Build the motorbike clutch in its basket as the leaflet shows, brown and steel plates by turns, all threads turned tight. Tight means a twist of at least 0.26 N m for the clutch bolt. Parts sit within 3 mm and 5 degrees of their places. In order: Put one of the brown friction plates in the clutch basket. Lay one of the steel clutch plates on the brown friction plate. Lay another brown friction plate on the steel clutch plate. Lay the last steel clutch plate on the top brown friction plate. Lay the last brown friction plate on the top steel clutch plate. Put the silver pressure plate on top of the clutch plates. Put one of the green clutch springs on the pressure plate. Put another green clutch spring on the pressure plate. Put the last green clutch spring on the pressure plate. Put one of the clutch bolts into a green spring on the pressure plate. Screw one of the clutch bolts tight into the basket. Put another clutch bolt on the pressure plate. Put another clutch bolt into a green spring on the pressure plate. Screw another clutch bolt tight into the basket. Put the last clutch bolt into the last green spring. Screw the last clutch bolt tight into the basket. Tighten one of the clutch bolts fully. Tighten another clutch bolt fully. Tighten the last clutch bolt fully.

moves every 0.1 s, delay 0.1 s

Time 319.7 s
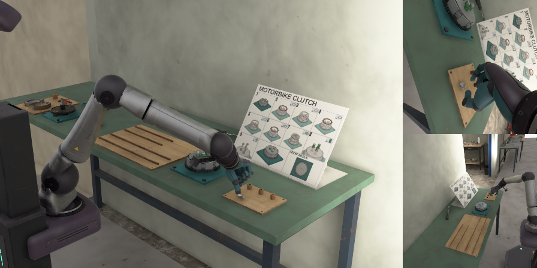C521 R533686615535594494517500599014t517526607i518568608m506543574r490540566l479539559e436597593

R493498503497502478500
R493501503496502475500
R493503502496502478500
R495503501496502483500
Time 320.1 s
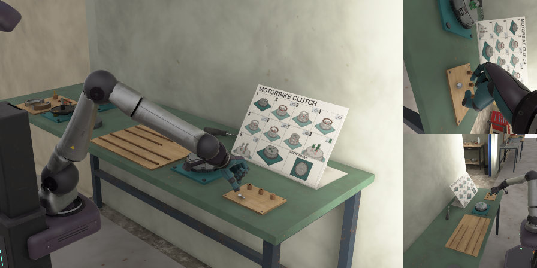C521 R532684616554584491518499598014t517526607i518568608m506543574r490540566l479539559e428593591

R496503500497502487500
R497505501498501488500e494507465
R496508502498501489500e496518441
R495510502497500491500e500535414
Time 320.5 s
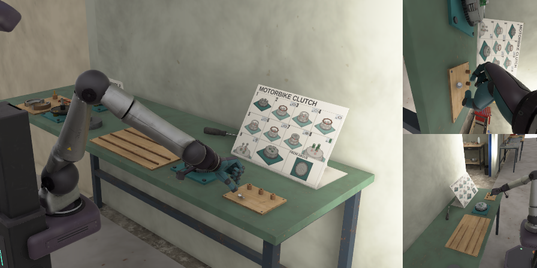C521 R532685616568573487520499598014t517526607i518568608m506543574r490540566l479539559e424592585

R496502501498500490500
R498496501499500488500
R499492500499501487500
R499495500499501488500
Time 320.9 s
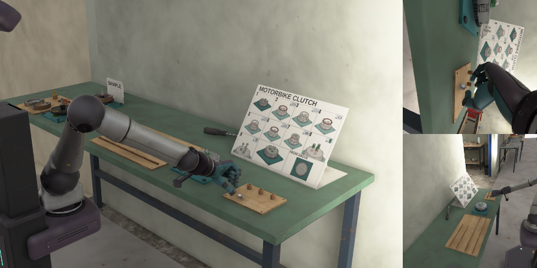C521 R531687616575565485520500598014t517526607i518568608m506543574r490540566l479539559e425605557

R498499501498502487500e504564448
R497503501497502483500e507576451
R496506502497502482500e508577458
R497508501498502484500e508566470
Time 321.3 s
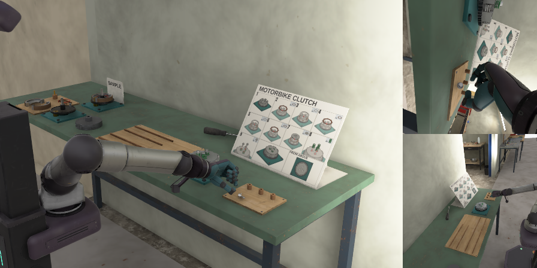C521 R530686616583553482522499598014t517526607i518568608m506543574r490540566l479539559e426626538

R498509502499501489500e506545483
R499510501e505523494
R499508501500500497500e503509499
Re502502501
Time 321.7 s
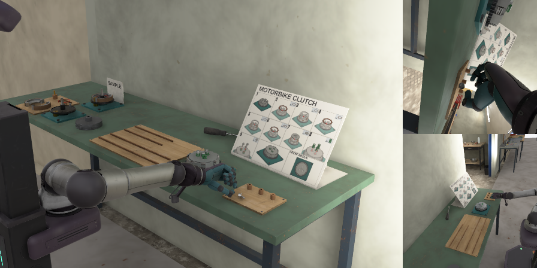C521 R530688616589540480523497597014t517526607i518568608m506543574r490540566l479539559e428644530

hold
hold
hold
hold
R503504500
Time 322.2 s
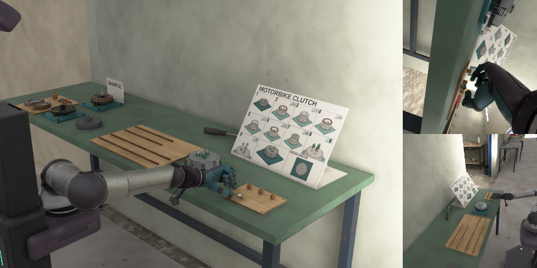C521 R530689617590539480523496597014t517526607i518568608m506543574r490540566l479539559e428644530

R506507499e504501502
R509510498e506501503
R511510498e507500504
R510508498e507498505
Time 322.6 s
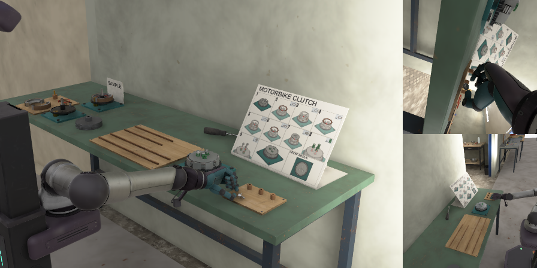C521 R532691616590539480523496597014t517526607i518568608m506543574r490540566l479539559e429644531

R508507499
hold
hold
hold
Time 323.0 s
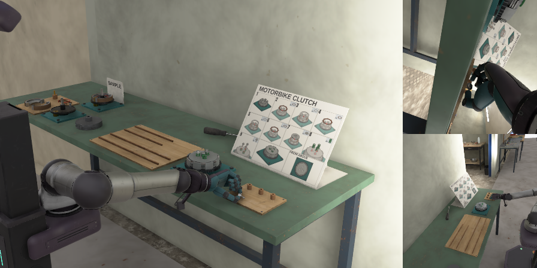C521 R534692616590539480523496597014t517526607i518568608m506543574r490540566l479539559e431644532

Rt500505500i500495500
hold
Ri500495500
R500500500t500502500i500495500
Ri500495500
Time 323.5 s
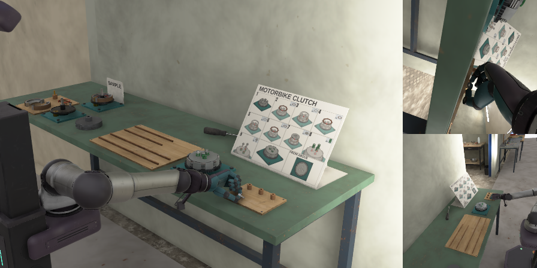C521 R534693616590539480523496597008t517530607i518563608m506543574r490540566l479539559e431644532

Rt501502500i501495500
Rt500499499i500498499
Rt501502497i501497497m500500498r500500498l500501498
Rt500504497i501496496m500500497r500500497l501500497
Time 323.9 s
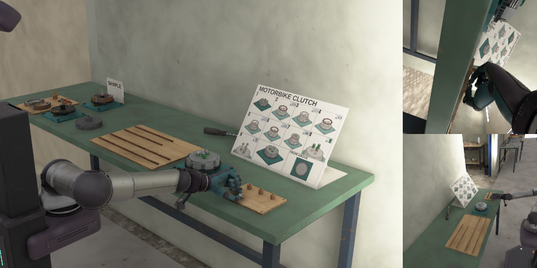C521 R535692616590539480523496597006t518531607i518560609m506543574r490540566l479539559e431644532

Ri501496498m500500497l501501497
Rt500505499i501494498m500500497r500500497l501501497
Rm500500497r500500497
Ri501493497m500500497l500500498
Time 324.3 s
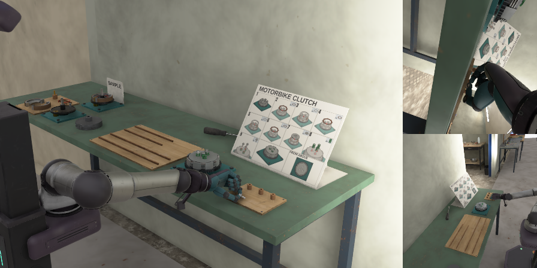C521 R535692616590539480523496597005t518532606i518561608m506543571r490540562l479540556e431644532

Rt500504498m500500497r500500497l500500498
hold
Rm500500497r500501497l500501498
hold
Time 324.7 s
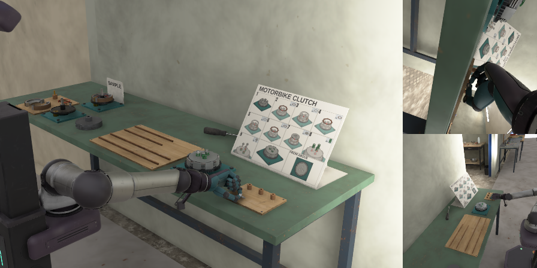C521 R534692616590539480523497597005t518532606i518560608m506543567r491540559l479540553e431644532

R500502500m500500497l500501498
Rm500501498r499501499
hold
hold
R501500500m500501499r500502499
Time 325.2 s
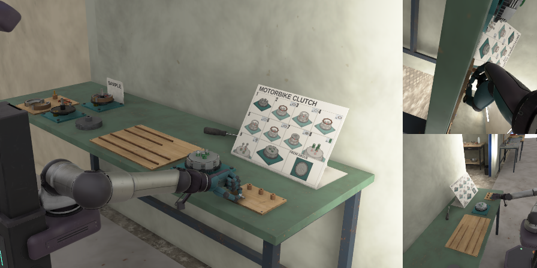C521 R534692616590539480523497597005t518532606i518560609m506544563r490542557l478541551e431644532

R501497500e500489504
R500492500e498481506
R500488501e496474508
R499486501500500502500
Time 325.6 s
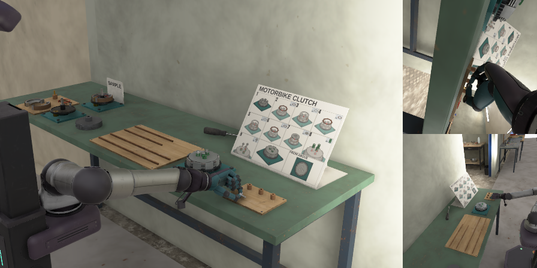C521 R535691615590539480523497597006t518532606i518560609m506545563r490543556l478541551e431642533

R500486501501499505500
R501488500502499512500e492442530
R501491500504499518500
R501493500504500523500
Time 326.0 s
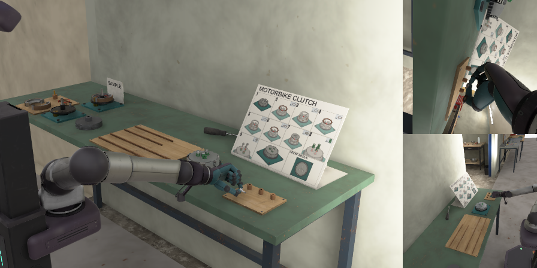C521 R535687616587546481523497597006t518532606i518560609m506545563r490543556l478541551e429630538

R502494499505500526500
R503493499506500527500
R503492499507500527500
R503490499507500526500
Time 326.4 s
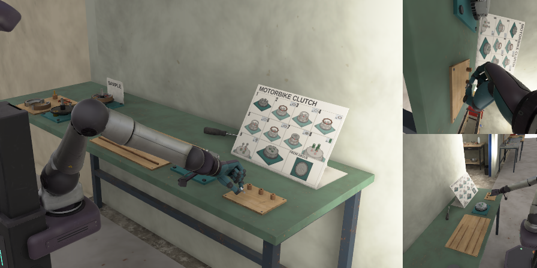C521 R535687616570570485523498597006t518532606i518560609m506545563r490543556l478541551e427605560

R503492499506500527500
R503494498505500527500
R503496498505500528500
R502497498505500528500
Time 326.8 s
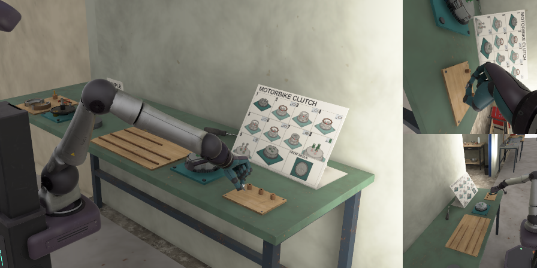C521 R535684616547588491523498597006t518532606i518560609m506545563r490543556l478541551e430597580

R503498498505500528500
R503499498506500527500
R503499498505500526500
R502500498504500521500
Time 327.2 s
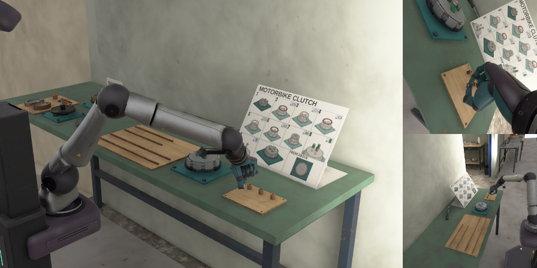C521 R535684616518598496523499597006t518532606i518560609m506545563r490543556l478541551e440601584

R501500499503500516500
R500500500
hold
Rt499503498i502493495
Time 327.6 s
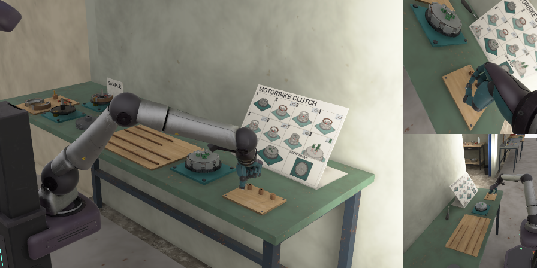C521 R535684615501600500523500597006t518532606i518560609m506545563r490543556l478541551e448608585

hold
hold
R500499500
R499496500
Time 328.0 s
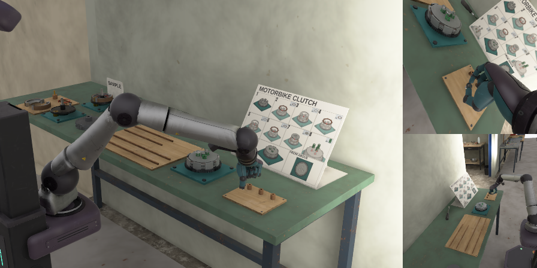C521 R535683616500600500523500597006t518532607i519560608m506545563r490543556l478541551e448608585

R498491502
R496487506
R491484515500502500500
R485485526500505500500
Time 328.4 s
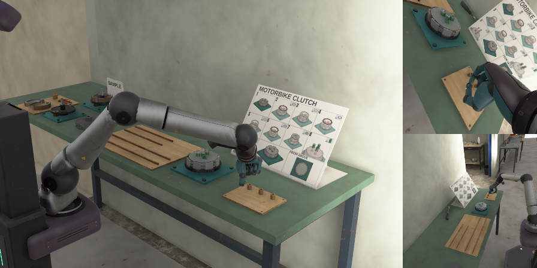C521 R535680616500600500523500597006t518532607i519560608m506545563r490543556l478541551e447607585

R476487540500510500500
R470490551500514500500
R465492558500518500500
R463493562500520500500
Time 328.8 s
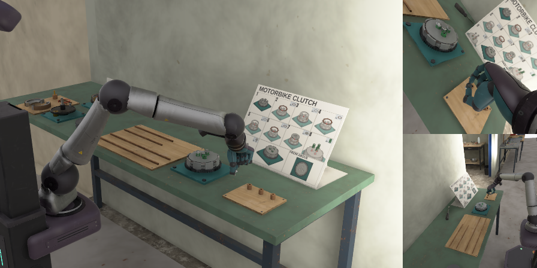C521 R528676629500600500534500594006t518532607i519560608m506545563r490543556l478541551e440600590

R462494563501521500500
R462494563501521500500
R463495561501521500500
R465496558500519500500
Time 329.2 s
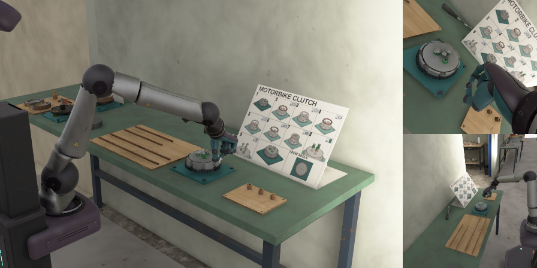C521 R515674649500600500555500584006t518532607i519560608m506545563r490543556l478541551e427591600

R470499550500516500500
R476502540500512500500
R483505527
R490508516500504500500
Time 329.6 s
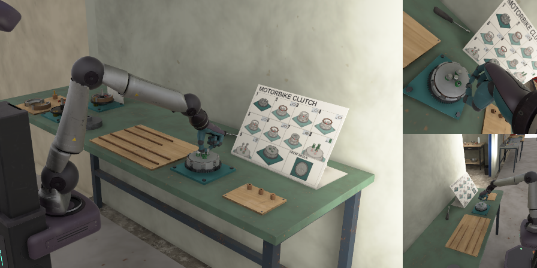C521 R506674665500600500568500573006t518532607i519560608m506545563r490543556l478541551e417587608

R494508509
R497507504
R498504502
hold
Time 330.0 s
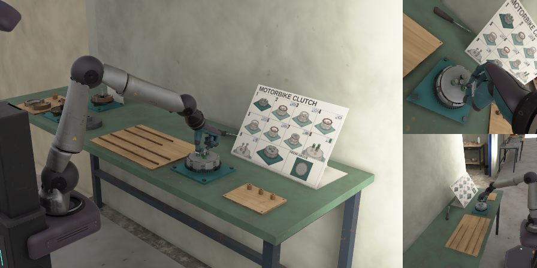C521 R504676669500600500570500571006t518532607i519560608m506545563r490543556l478541551e416587609

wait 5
R500502499
hold
R500503499
hold
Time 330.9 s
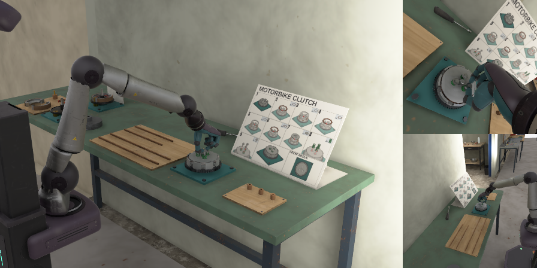C521 R504676669500600500570500571006t518532607i519560608m506545563r490543556l478541551e417587610

R500502500
R499502500
hold
hold
hold
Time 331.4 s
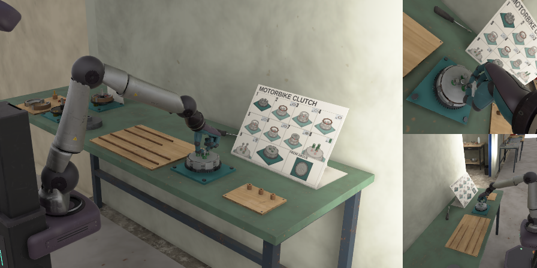C521 R504677669500600500570500571006t518532607i519560608m506545563r490543556l478541551e417587610

R500502499
hold
Ri500493497
hold
Rt499502499i500495498
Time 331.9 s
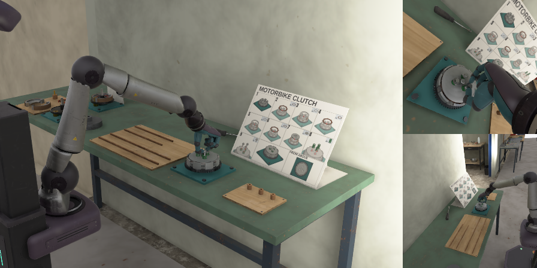C521 R504677669500600500570500571006t518532607i519560608m506545563r490543556l478541551e417587610

R500502500t500502499m500499502r500499501l500500501
hold
Rm500499503r500499502l500500502
hold
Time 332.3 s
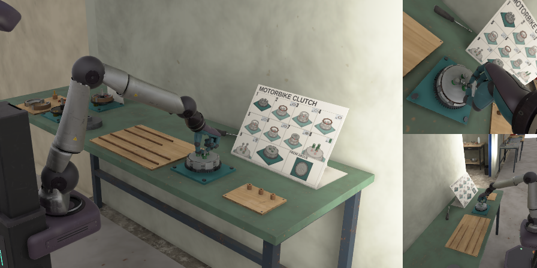C521 R504677669500600500570500571006t518532607i518560608m506544564r490542557l478541551e417587610

hold
R499503499
R499506499
R499507499
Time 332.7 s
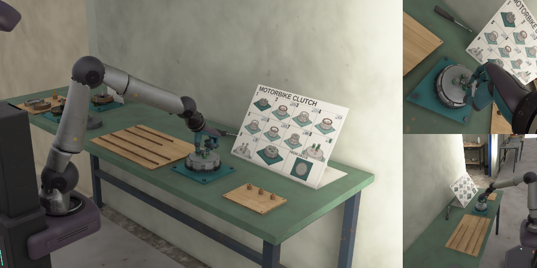C521 R504678669500600500570500571005t518532607i518560608m506544566r490542558l478541553e417587610

R499507499500502500500
R499505499500514500500
R499504499500528500500
R499504499500538500500
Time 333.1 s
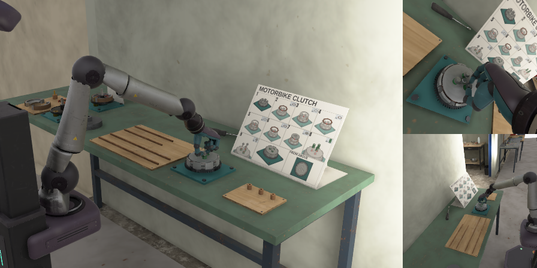C521 R504679668499600500575501566006t518532607i518560608m506544566r490542558l478541553e417587610

R498504499500543500500
R498504499500544499500
R498504499500546499500
R498504499500551499500
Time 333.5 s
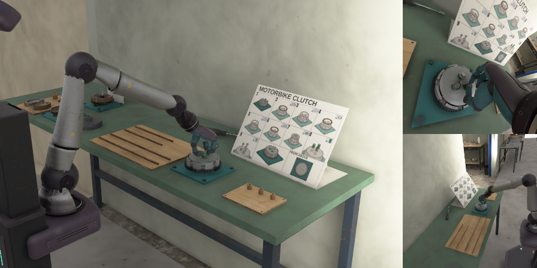C521 R503679668499600500597501526006t517532606i518561608m506544566r490542558l478541553e409586620

R498503499499558500500
R498503499499564500500
R498503500499567499500
R498503500499569499500
